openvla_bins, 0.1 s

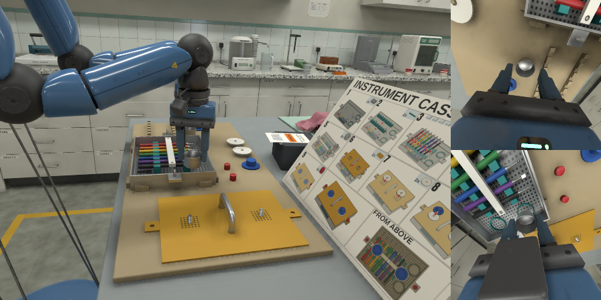R -75 10 695, -6 92 38, 100 6 -1, 42. L -116 -97 984, -5 93 37, -97 4 -23, 54. Base. Camera 355, 6 -92 -38

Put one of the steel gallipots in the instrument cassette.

128 128 128 128 128 128 88 128 128 128 128 128 128 146 128 128 128
